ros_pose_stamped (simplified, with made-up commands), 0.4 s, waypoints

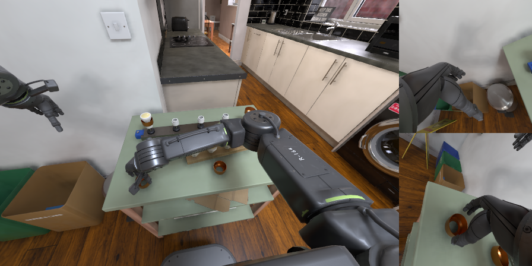R 392 161 43, 1 0 -100, 57 82 0, 61, tips 13 2 105, 20 76 106, 5 76 105, -8 34 55, -18 33 50. L 527 381 222, 0 0 -100, -88 -48 0, 81, tips 13 10 103, 18 -89 104, 3 -90 105, -11 -90 102, -24 -88 86. Base. Head -9 44. Camera 134 -10 491, 70 -11 -70, -15 -99 0
right_pose: {position: {x: 0.3924, y: 0.1606, z: 0.0429}, orientation: {x: 0.299, y: 0.954, z: 0.000, w: 0.003}}
right_gripper: {position: 0.0614}
right_thumb: {thumb_x: 0.0129, thumb_y: 0.0021, thumb_z: 0.1048}
right_index: {index_x: 0.0202, index_y: 0.0765, index_z: 0.1059}
right_middle: {middle_x: 0.0052, middle_y: 0.0756, middle_z: 0.1054}
right_ring: {ring_x: -0.0082, ring_y: 0.0338, ring_z: 0.0553}
right_little: {little_x: -0.0181, little_y: 0.0331, little_z: 0.0498}
left_pose: {position: {x: 0.5272, y: 0.3808, z: 0.2217}, orientation: {x: 0.860, y: -0.511, z: 0.002, w: 0.000}}
left_gripper: {position: 0.0806}
left_thumb: {thumb_x: 0.0126, thumb_y: 0.0103, thumb_z: 0.1033}
left_index: {index_x: 0.0177, index_y: -0.0890, index_z: 0.1043}
left_middle: {middle_x: 0.0033, middle_y: -0.0895, middle_z: 0.1052}
left_ring: {ring_x: -0.0105, ring_y: -0.0901, ring_z: 0.1021}
left_little: {little_x: -0.0237, little_y: -0.0879, little_z: 0.0857}
base: {forward: 0.0000, left: 0.0000, turn_left: 0.000}
head: {pan: -0.152, tilt: 0.776}

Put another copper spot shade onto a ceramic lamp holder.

right_pose: {position: {x: 0.3905, y: 0.1598, z: 0.0215}, orientation: {x: 0.297, y: 0.955, z: 0.000, w: 0.003}}
right_gripper: {position: 0.0568}
right_thumb: {thumb_x: 0.0129, thumb_y: 0.0052, thumb_z: 0.1049}
right_index: {index_x: 0.0200, index_y: 0.0767, index_z: 0.1049}
right_middle: {middle_x: 0.0052, middle_y: 0.0734, middle_z: 0.1054}
right_ring: {ring_x: -0.0082, ring_y: 0.0339, ring_z: 0.0550}
right_little: {little_x: -0.0176, little_y: 0.0331, little_z: 0.0501}
left_pose: {position: {x: 0.5272, y: 0.3807, z: 0.2215}, orientation: {x: 0.860, y: -0.511, z: 0.001, w: 0.000}}
base: {forward: -0.0001, left: 0.0000, turn_left: -0.001}
head: {pan: -0.154, tilt: 0.776}
